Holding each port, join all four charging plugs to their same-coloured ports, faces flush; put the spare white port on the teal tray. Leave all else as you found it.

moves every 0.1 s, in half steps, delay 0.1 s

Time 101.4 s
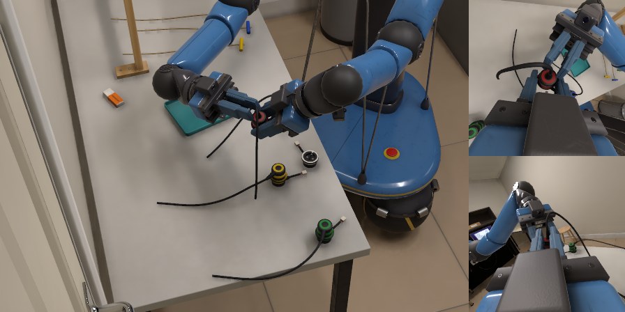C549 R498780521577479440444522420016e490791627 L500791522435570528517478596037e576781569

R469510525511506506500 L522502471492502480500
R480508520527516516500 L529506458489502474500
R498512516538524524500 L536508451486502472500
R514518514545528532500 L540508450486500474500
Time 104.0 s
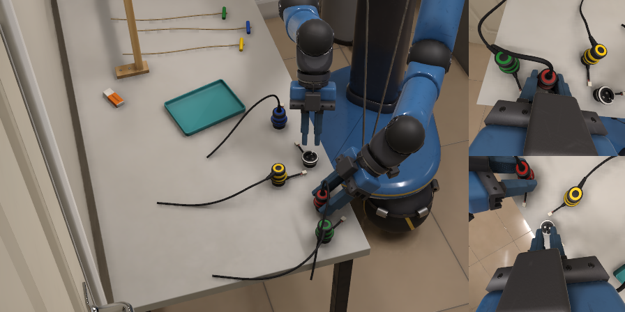C549 R528819534497590456400500508016e526803630 L531829500430569482476501597037e598806584

hold
hold
hold
hold
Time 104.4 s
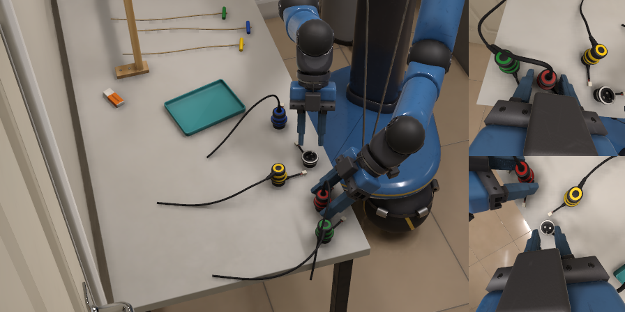C549 R528819534497590457400500508038e526803630 L531829500430569482476500597052e598806584

hold
hold
R501508499
R500522494
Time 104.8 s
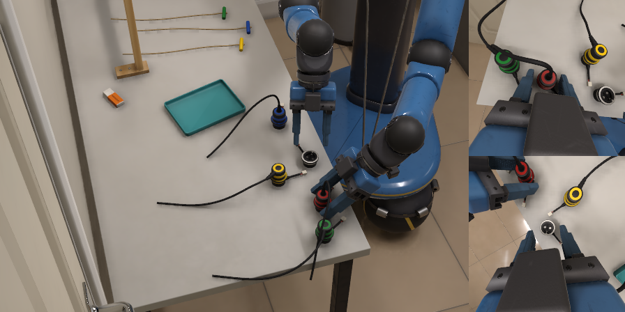C549 R528819534497590456400500508052e526803630 L531829500430569482476501597052e598806584

R500532492
R500536492
R500532494
R499524496
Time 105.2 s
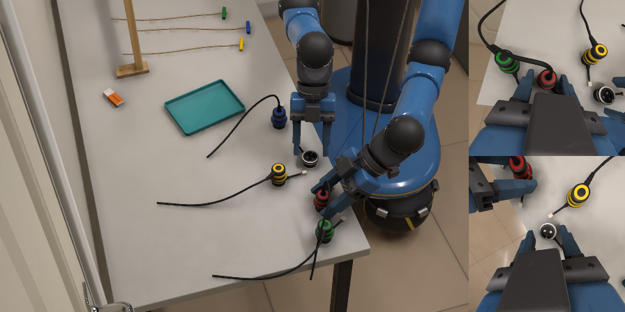C549 R529827532497590457400500508052e526804631 L531829500430569482476501597052e598806584

R500514497
hold
hold
hold
R499498501499500499460
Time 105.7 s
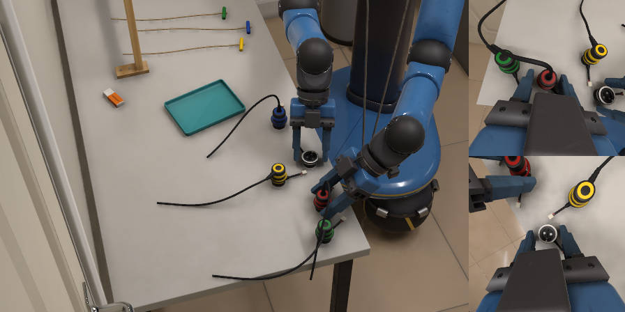C549 R529829531497590457400500508052e526804632 L531829500430569482476501597052e598806584

R499498501499500499460
R500500500500500500460
hold
R500498500500500500460
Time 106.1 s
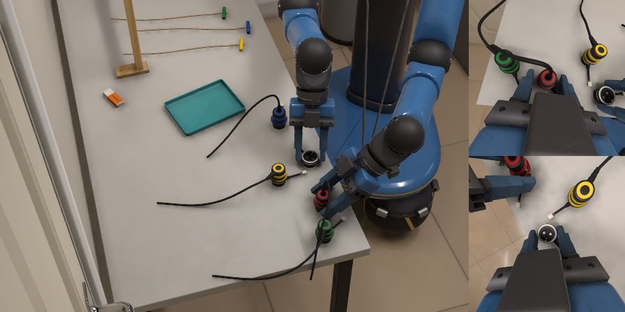C549 R528829531497590456400501508037e526804632 L531829500430569482476501597052e598806584

R500498500500500500490
R500486497500502500490 L501496501
R500466494500502500490 L504494501
R497442483500506500500 L507490501
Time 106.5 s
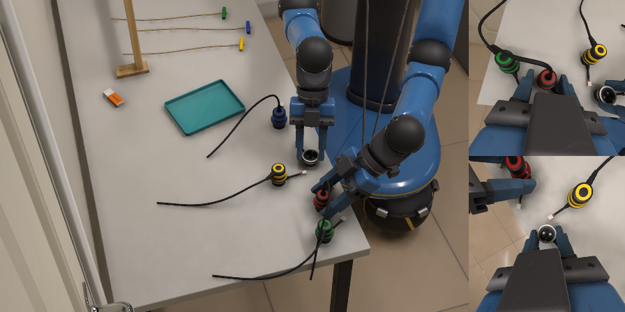C549 R528827531497590456400501509037e526804632 L531829500430569482476501597052e598806584

R493424465501512501500 L508486503
R481410455501516501500 L510484504
R464400457500520500500 L511482503
R439406478500524500500 L513482504
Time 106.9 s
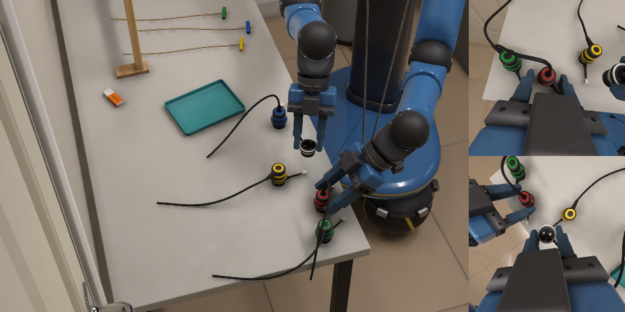C549 R525810523492590457402500519037e527794621 L533826501430569482476501597052e599806584

R416424506501528501500 L513480504
R402450534500528500500 L510480504
R398476555500528500500 L510480504
R396494565501528501500 L513482504
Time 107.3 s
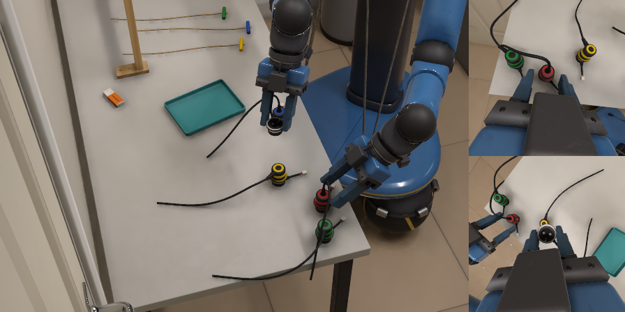C549 R506795526484590460408500538037e520786615 L536822501430569482476501597052e600806584

R396502568501530501500 L514482503
R399514571501530501500 L514480503
R407530577501528501500 L513482504
R420546581500528500500 L511482503
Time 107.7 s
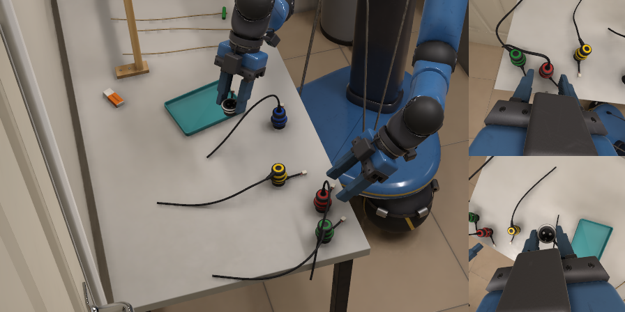C549 R483797542475590465419500558037e511793622 L539817502430569482476501597052e601807584

R431560584500526500500 L513482504
R445570584500524500500 L513480504
R457578584500524500500 L513482504
R467578575501524501500 L514482503
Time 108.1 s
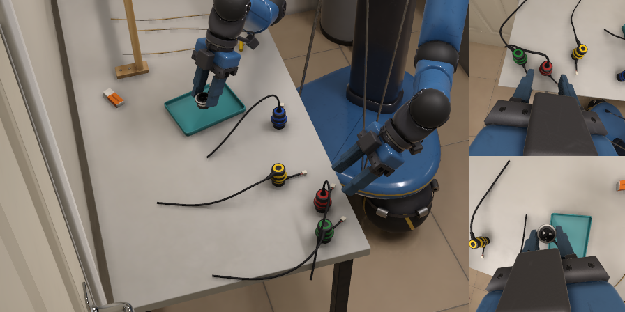C549 R469811561469590470432500573037e507805636 L542813503430569482476501597052e602806583

R478570561501520501500 L514482503
R488556539500514500500 L513482504
R497540517 L511484503
R500526506500502500500 L510488502
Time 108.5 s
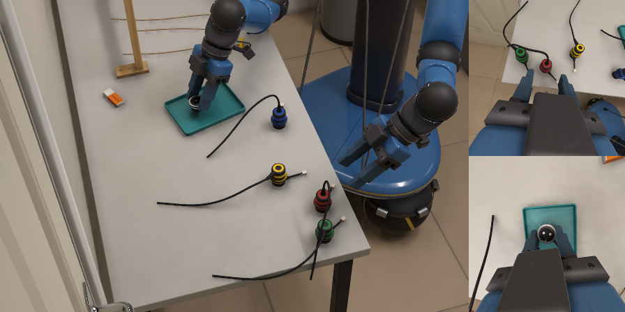C549 R465825572465590475442500581037e508814650 L545810504430569482476501597052e603806583

R501516501 L506492500
L503494500
R500500500
R500500500
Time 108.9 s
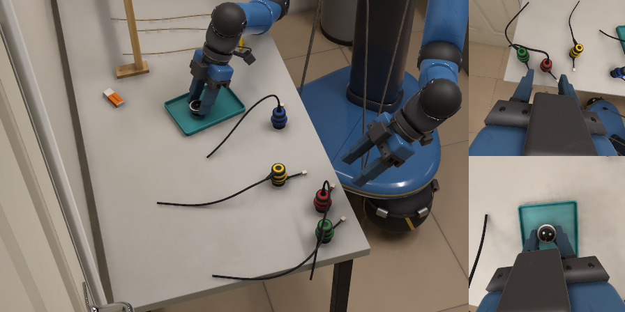C549 R465828572465590475442500581037e509816652 L546808504430569482476501597052e604806582

hold
hold
R500498500500500500515
hold
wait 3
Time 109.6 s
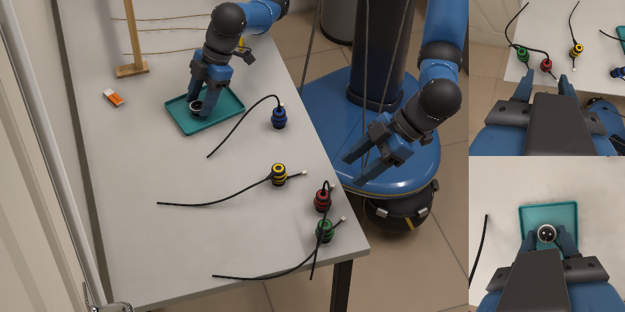C549 R465828572465590475442500581052e509815652 L546808504430569482476501597052e604806582

R500500500
R503488503
R508464506
R513440507493498504500
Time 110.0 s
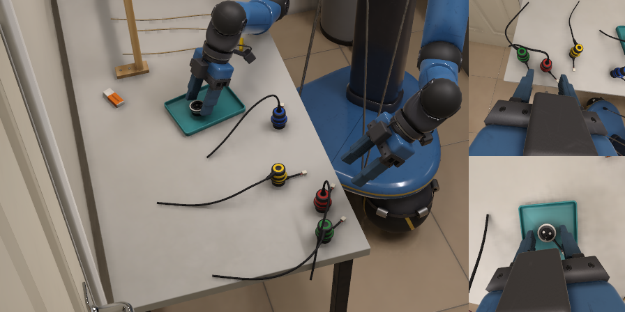C549 R465826573465590475442500581052e509815652 L546808504430569482476501597052e604806582

R515424507483496511500
R517428509480496514500
R513446507484496510500
R506468503489498506500
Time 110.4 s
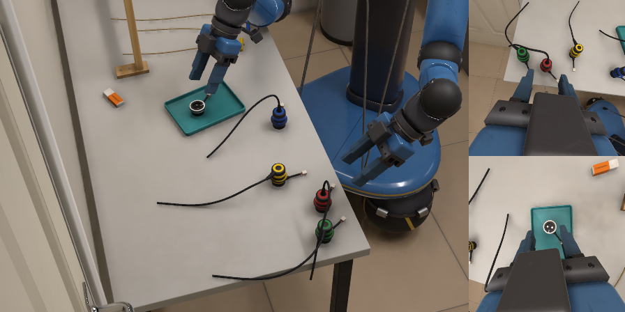C549 R469811574459584463440505580052e511816652 L546808504430569482476501597052e604806582

R501488501
hold
hold
hold
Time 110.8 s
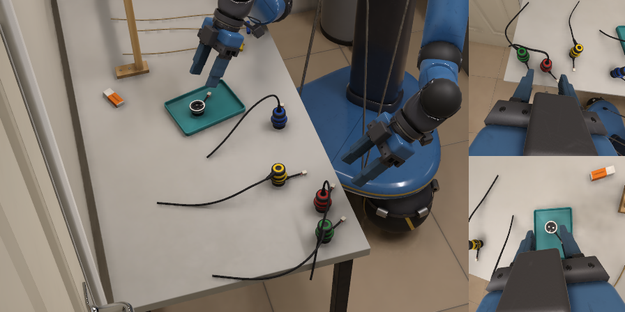C549 R469808575458582460439507579052e511816653 L546808504430569482476501597052e604806582

hold
hold
hold
hold
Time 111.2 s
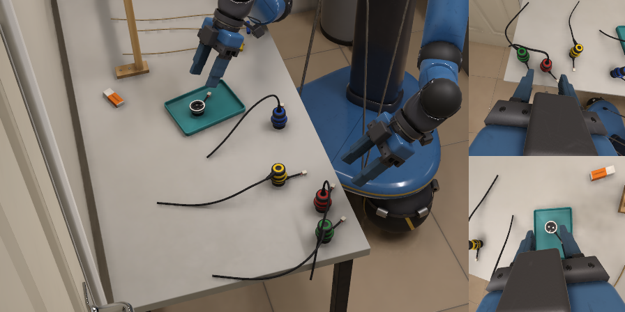C549 R469808575458582460439507579052e511816653 L546808504430569482476501597052e604806582

hold
hold
hold
hold
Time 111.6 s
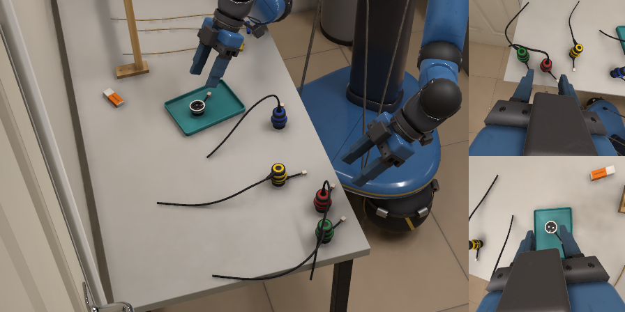C549 R469808575458582460439507579052e511816653 L546808504430569482476501597052e604806582

done
